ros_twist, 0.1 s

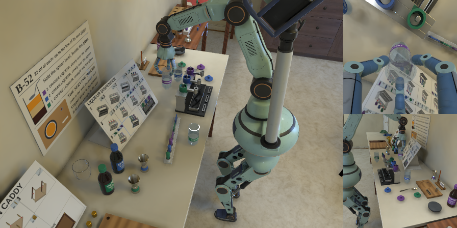R 475 -41 239, -1 1 -100, -2 100 1, 48, tips 0 -31 146, 28 16 146, -28 16 146. Base. Camera 112 1165 1094, 20 -71 -68, -96 -27 0

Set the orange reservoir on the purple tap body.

twist: {linear: {x: -0.107, y: -0.228, z: 0.104}, angular: {x: 0.02, y: -0.01, z: 0.86}}
gripper: {position: 0.033}
thumb: {thumb_x: 0.000, thumb_y: 0.000, thumb_z: 0.000}
index: {index_x: 0.000, index_y: 0.000, index_z: 0.000}
middle: {middle_x: 0.000, middle_y: 0.000, middle_z: 0.000}
cmd_vel: {linear: {x: 0.000, y: 0.000}, angular: {z: 0.00}}
